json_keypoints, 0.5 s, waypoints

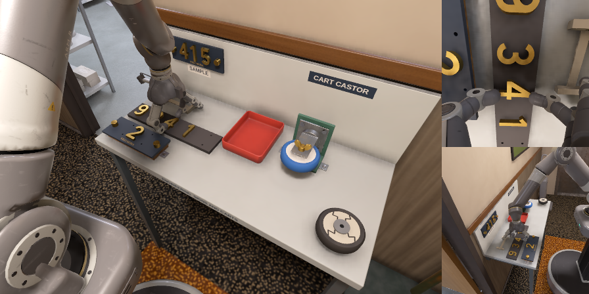R 589 104 23, 0 0 -100, 97 -23 0, 46, tips 0 -37 159, 30 115 165, 0 33 160, -30 114 166. Base. Camera 26 -304 597, 64 27 -72, 35 -93 -4
{"arm": {"points": [589.0, 103.6, 142.9, 556.5, 111.2, 23.0, 621.1, 96.2, 22.9], "thumb": [0.0, -36.9, 159.3], "index": [30.3, 115.3, 164.9], "middle": [0.0, 32.8, 160.1], "ring": [-30.3, 114.3, 165.7]}, "base": [0.0, 0.0, 0.000]}

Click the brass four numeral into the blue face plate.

{"arm": {"points": [585.8, 108.2, 168.5, 560.7, 114.1, 48.5, 610.7, 102.5, 48.4], "thumb": [0.0, -31.8, 157.2], "index": [30.3, 104.2, 171.7], "middle": [0.0, 24.8, 158.2], "ring": [-30.3, 103.6, 172.3]}}
